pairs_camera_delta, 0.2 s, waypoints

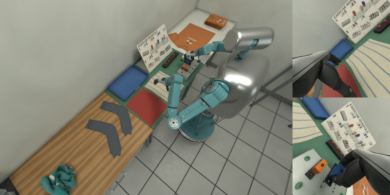R 403 -356 1264, 10 35 93, -81 -52 29, 34, tips 16 22 124, 20 71 125, 4 71 125. L 129 -91 1085, 1 49 87, 78 54 -31, 96, tips 15 12 123, 21 -106 124, 4 -106 125. Base. Camera 1064, -1 -49 -87

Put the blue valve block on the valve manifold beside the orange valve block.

R: position x=+10 y=+10 z=+21 rotation rx=-0.4 ry=+1.4 rz=+1.6 grip=-15 thumb thumb_x=+3 thumb_y=+32 thumb_z=-11 index index_x=+0 index_y=-21 index_z=-6 middle middle_x=+1 middle_y=-11 middle_z=-3 | L: position x=+0 y=+0 z=-1 | base forward=+0 left=+0 turn_left=+0.0
